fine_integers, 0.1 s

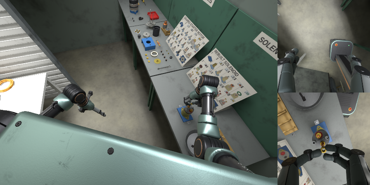R 517 -242 954, -5 -1 -100, -17 99 0, 5, tips 0 -14 130, 12 11 131, -12 6 129. L 293 360 979, 0 0 -100, 0 -100 0, 126, tips 0 75 145, 12 -74 147, -12 -74 147. Base. Camera 118 19 1660, 49 12 -86, 25 -97 0
51746,-24202,95371,2658,-30831,119,488,0,-1354,12960,1152,1129,13113,-1151,560,12945,29316,35991,97896,-31410,-29,-18,12610,0,7514,14545,1152,-7408,14653,-1152,-7408,14653,0,0,0

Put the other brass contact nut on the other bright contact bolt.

51796,-24188,95134,2617,-30874,81,0,0,-1052,12807,1152,720,12959,-1151,549,12951,29325,35931,97921,-31399,-31,-28,12610,0,7515,14544,1152,-7410,14652,-1151,-7410,14652,-7,-2,1
